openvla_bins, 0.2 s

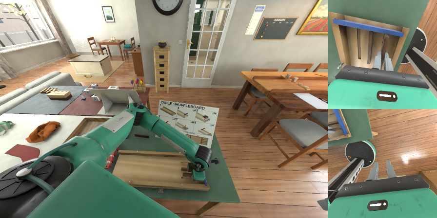R 464 266 301, 0 76 65, 100 3 -3, 24. L 164 366 608, -1 76 65, -5 65 -76, 9. Base. Head 26 40. Camera 740, 0 -76 -65

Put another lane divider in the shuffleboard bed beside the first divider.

128 128 128 128 128 128 55 128 132 132 128 128 128 0 128 128 128 128 128
